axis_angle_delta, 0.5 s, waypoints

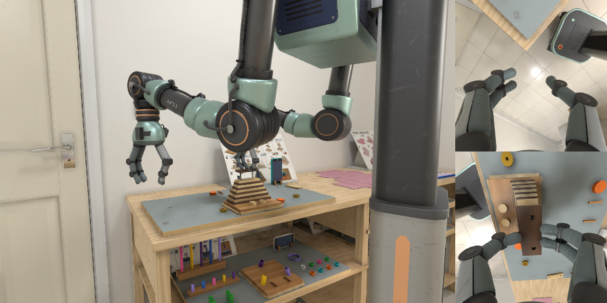R 421 -228 149, 2 -1 -100, 91 -40 3, 27, tips 0 -23 129, 12 21 131, -12 21 131. L 436 199 191, 0 0 -100, -96 -27 0, 48, tips 0 33 146, 12 -32 146, -12 -32 146. Base. Camera -150 613 326, 62 -78 -10, -79 -62 -2

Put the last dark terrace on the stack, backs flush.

right position: 0.0 0.0 -1.2; gripper: 1.3; thumb: 0.0 1.5 -0.9; index: 0.0 -1.3 -0.7; middle: 0.0 -1.2 -0.6
left position: 0.0 0.0 0.0; rotation: -1.00 0.01 0.05 0.1; gripper: 4.9; thumb: 0.0 0.0 -0.1; index: 0.0 0.0 0.0; middle: 0.0 0.0 0.0
base: 0.0 0.1 0.0
